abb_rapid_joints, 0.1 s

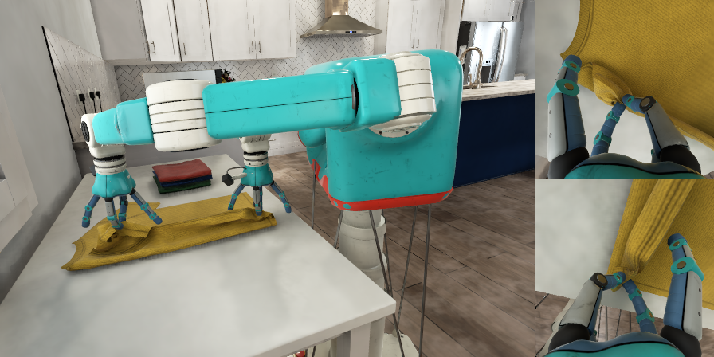R joints 76 14 -74 112 -106 96 26, 278 24 47, 1 -1 -100, -10 -100 1, 0, tips 0 -7 123, 75 0 122, 0 6 123, -75 0 122. L joints 88 28 -80 59 -89 79 -39, 592 114 77, 7 -3 -100, 5 -100 3, 0, tips 0 5 123, 76 0 122, 0 -8 122, -84 0 118. Torso joints 384. Base. Camera 255 746 374, -1 -95 -32, -100 2 -6
T_ROB_R: MoveAbsJ [76.1,13.9,-74.2,111.7,-106.5,95.9,25.6], vmax, fine, tool0;
T_ROB_R: g_MoveTo 0.0;
T_ROB_R: Set_thumb [0.0,-7.3,123.1];
T_ROB_R: Set_index [75.3,0.0,121.7];
T_ROB_R: Set_middle [0.0,5.6,122.8];
T_ROB_R: Set_ring [-75.2,0.0,121.7];
T_ROB_L: MoveAbsJ [88.0,28.3,-80.4,58.8,-88.8,78.7,-39.2], vmax, fine, tool0;
T_ROB_L: g_MoveTo 0.0;
T_ROB_L: Set_thumb [0.0,4.9,123.3];
T_ROB_L: Set_index [75.7,0.0,121.7];
T_ROB_L: Set_middle [0.0,-7.7,122.1];
T_ROB_L: Set_ring [-83.7,0.0,118.4];
Set_torso [384.3];
Set_base [0.0,0.0,0.0];

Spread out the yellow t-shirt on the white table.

T_ROB_R: MoveAbsJ [75.0,14.3,-74.2,111.9,-107.2,96.2,31.0], vmax, fine, tool0;
T_ROB_R: Set_thumb [0.0,22.4,97.3];
T_ROB_R: Set_index [75.3,0.0,121.6];
T_ROB_R: Set_middle [0.0,-34.1,80.4];
T_ROB_R: Set_ring [-75.3,0.0,121.6];
T_ROB_L: MoveAbsJ [87.5,26.5,-80.7,56.6,-89.5,77.5,-43.6], vmax, fine, tool0;
T_ROB_L: Set_thumb [0.0,-26.3,94.9];
T_ROB_L: Set_index [75.4,0.0,121.9];
T_ROB_L: Set_middle [0.0,31.0,82.9];
T_ROB_L: Set_ring [-84.7,0.0,118.1];
